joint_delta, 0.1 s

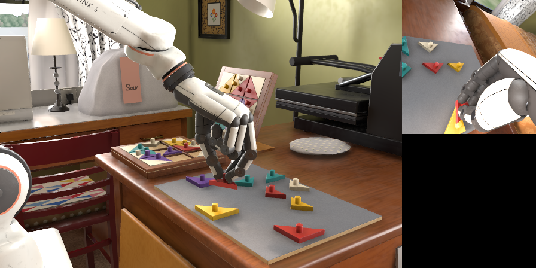R joints -18 -15 134 -60 56 68, 491 31 94, 1 -3 -100, 80 -60 3, 2, tips 22 54 176, 33 76 177, 9 78 178, -14 59 80, -31 59 73. Torso joints 370. Camera 89 -664 371, 44 87 -24, 89 -45 0

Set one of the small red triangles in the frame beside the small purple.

R491487510567402395498t500509497i499498499m500493497r500501499l500500500
